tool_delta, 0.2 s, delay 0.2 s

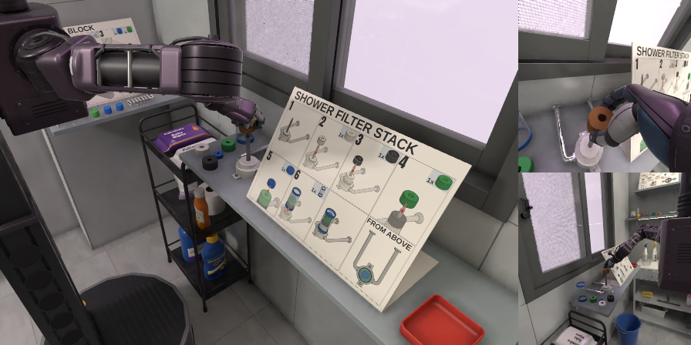R -33 430 823, 13 89 44, 98 -5 -18, 37, tips 13 13 105, 20 63 105, 5 63 105, -8 33 50, -18 33 44. Base. Camera 587, 0 58 81, 100 1 0

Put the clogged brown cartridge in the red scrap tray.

R430541438506500490485t501517497i499491498m501491498r500501499l500501499 B500500500
